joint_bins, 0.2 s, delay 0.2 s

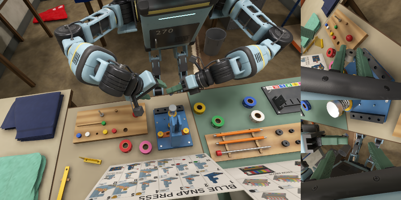R joints 132 37 -96 77 -44 90 29, 528 -153 242, -31 50 -81, 12 -82 -56, 70. L joints 107 24 -79 94 -64 49 -100, 490 -86 176, -13 -84 -53, -47 52 -71, 21. Torso joints 397. Base. Camera 876 -165 734, -54 -2 -84, 11 99 -9

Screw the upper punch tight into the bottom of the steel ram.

137 102 121 116 100 133 105 162 112 134 130 121 144 114 144 28 130 128 128 128
